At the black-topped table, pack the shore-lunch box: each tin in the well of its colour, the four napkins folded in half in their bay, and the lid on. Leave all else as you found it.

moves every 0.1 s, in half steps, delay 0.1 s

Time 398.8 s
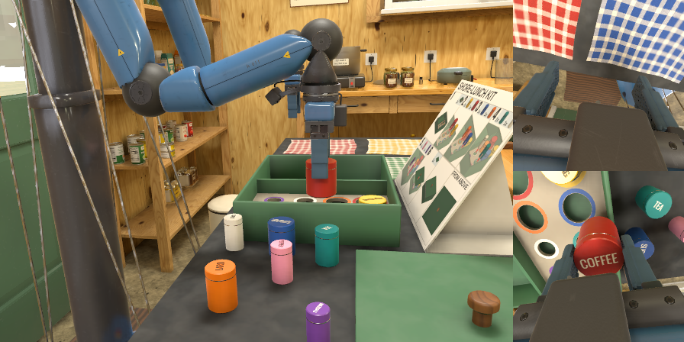C515 R528558443500600500480499402055e448517450 L528555606500600500480500402094e460519569

R574500563
R574500563
R573498561
R568500557
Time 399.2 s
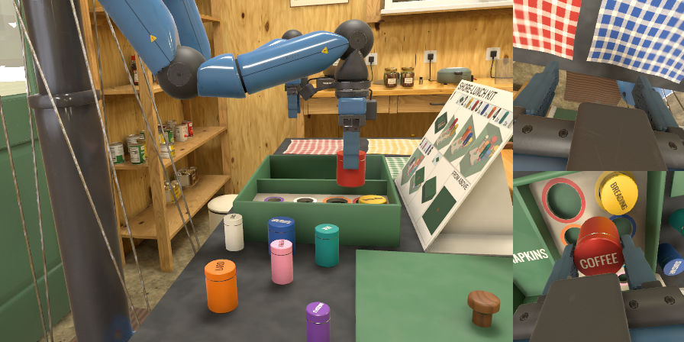C515 R545558458500600500480500402055e464510454 L528555606500600500480500402094e460519569

R550508541
R532520525
R515538513
R505550506
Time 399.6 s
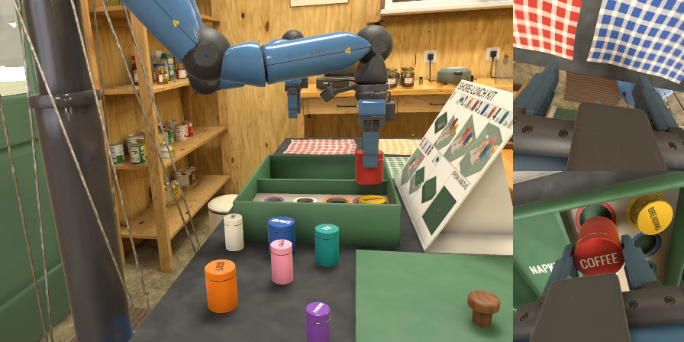C515 R555562466500600500480500402055e475503458 L528555606500600500480500402094e460519569

R500548500
R501536498
R500518500
hold
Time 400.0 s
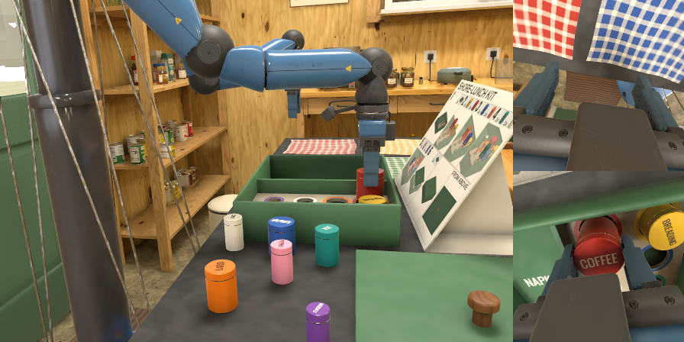C515 R555572466500600500480500402055e476502459 L528555606500600500480500402094e460519569

hold
hold
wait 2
R499498497
hold
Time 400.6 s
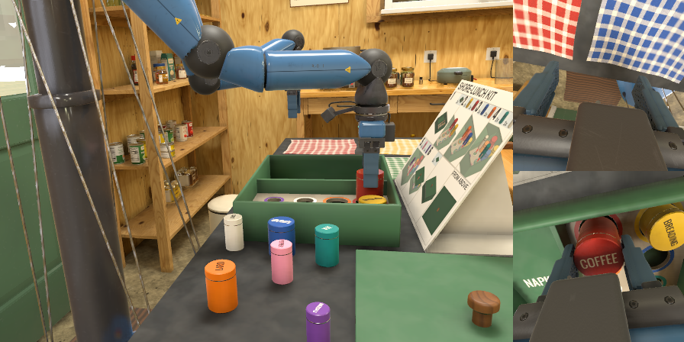C515 R555572466500600500480500402055e476502459 L528555606500600500480500402094e460519570

hold
R500498500
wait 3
R501500503
R501502503
R500506500
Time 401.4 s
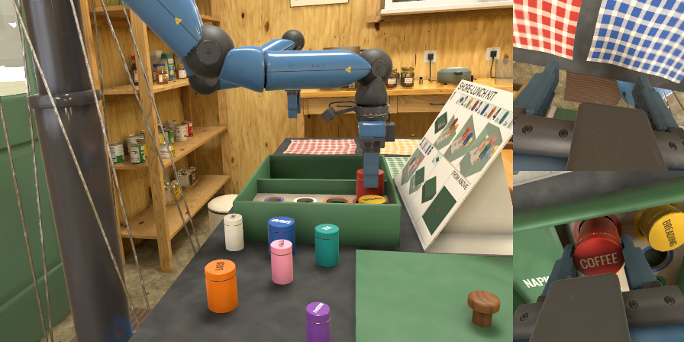C515 R555572466500600500480500402055e476502459 L528555606500600500480500402094e460519569

R500510500
R500512500
R500518500
R498522499
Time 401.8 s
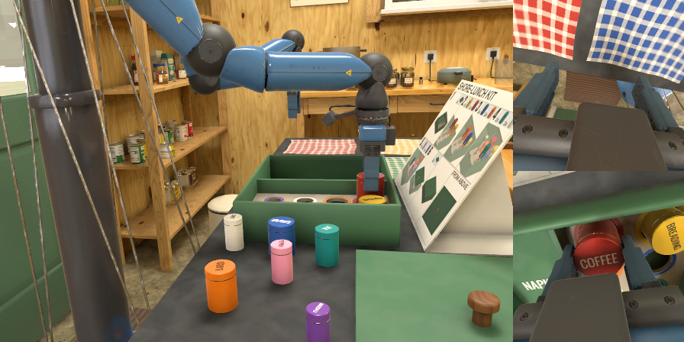C515 R555574466500600500480500402055e477501459 L528555606500600500480500402094e460519569

R498520499
R500516500
R500508500
hold
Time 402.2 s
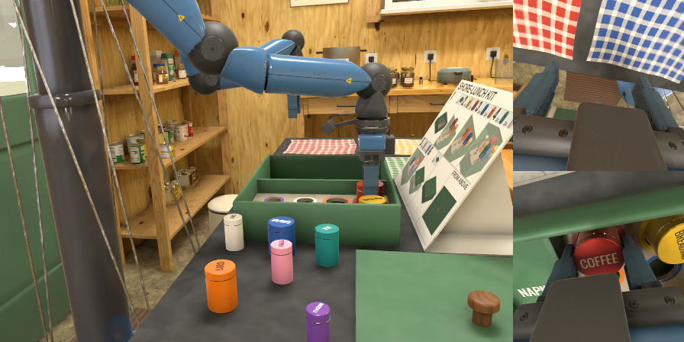C515 R555579466500600500480500402055e478500459 L528555606500600500480500402094e460519569

hold
R500498500500500500510
R500498500500500500507
hold
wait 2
